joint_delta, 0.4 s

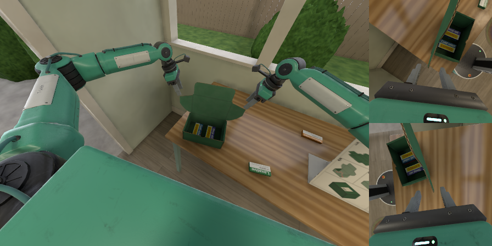R joints 79 34 -75 86 92 -82 -32, 666 -114 255, 2 34 -94, 99 -12 -3, 51. L joints 89 51 -90 92 102 -74 -38, 647 248 252, 5 -34 -94, -97 -22 2, 50. Torso joints 681. Base. Camera 127 27 685, 57 21 -79, 35 -94 0

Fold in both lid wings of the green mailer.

R483490494493485516499486 L480490496500485520506488 B500500500
